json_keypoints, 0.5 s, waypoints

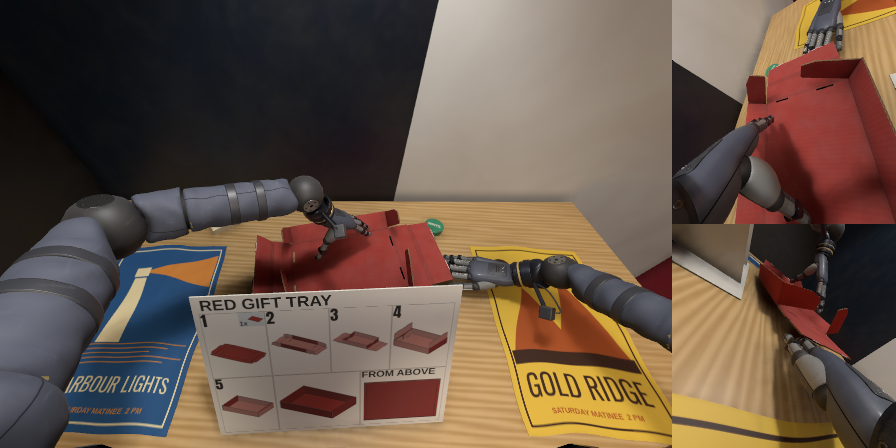R 475 -347 769, 10 24 -97, 35 90 26, 30, tips 56 104 74, 27 143 97, 5 154 101, -18 145 97, -39 121 88. L 543 -5 870, -12 14 -98, -56 81 19, 96, tips 15 12 123, 26 -141 100, 5 -153 102, -18 -145 97, -39 -121 88. Base. Head 0 49. Camera 128 0 1440, 66 0 -75, 0 -100 0
{"right": {"points": [463.8, -375.6, 885.0, 466.7, -369.1, 762.7, 484.2, -324.2, 775.6], "thumb": [55.5, 103.8, 74.0], "index": [26.5, 143.4, 96.6], "middle": [4.8, 153.8, 101.5], "ring": [-17.9, 144.7, 97.3], "little": [-39.3, 121.0, 87.8]}, "left": {"points": [558.3, -21.8, 988.2, 511.0, 41.8, 881.1, 575.8, -51.9, 859.6], "thumb": [15.3, 12.5, 122.9], "index": [26.3, -141.3, 99.8], "middle": [4.6, -153.2, 102.1], "ring": [-18.0, -145.2, 97.2], "little": [-38.9, -121.5, 87.5]}, "base": [0.0, 0.0, 0.000], "head": [-0.001, 0.852]}

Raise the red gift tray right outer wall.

{"right": {"points": [464.0, -375.6, 885.0, 466.7, -369.3, 762.6, 484.5, -324.0, 775.7], "thumb": [55.8, 104.2, 74.1], "index": [26.6, 143.1, 97.3], "middle": [5.0, 153.0, 102.3], "ring": [-18.0, 144.8, 97.5], "little": [-39.3, 120.1, 87.7]}, "left": {"points": [528.5, -39.7, 981.2, 502.7, 17.8, 863.8, 546.0, -89.7, 858.9], "thumb": [15.3, 12.5, 123.3], "index": [27.1, -143.2, 97.2], "middle": [4.1, -153.8, 101.5], "ring": [-18.0, -145.3, 97.1], "little": [-39.9, -122.4, 85.6]}, "base": [0.8, 0.0, 0.000], "head": [-0.001, 0.855]}
